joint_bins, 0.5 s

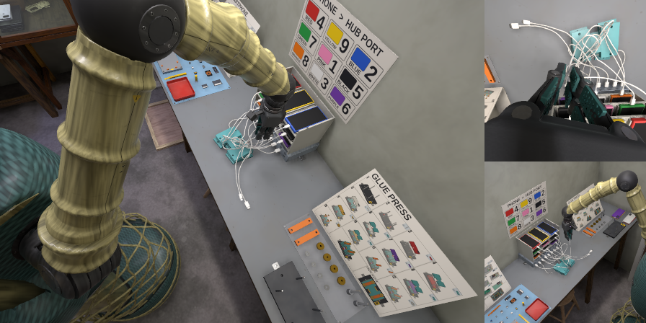R joints 151 3 -9 108 5 -46 34, 693 -314 224, -4 3 -100, 73 68 0, 11. Torso joints 653. Base. Camera 191 -501 943, 44 21 -87, 59 -80 10

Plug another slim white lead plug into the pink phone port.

113 124 148 100 121 115 112 13 128 128 128 128
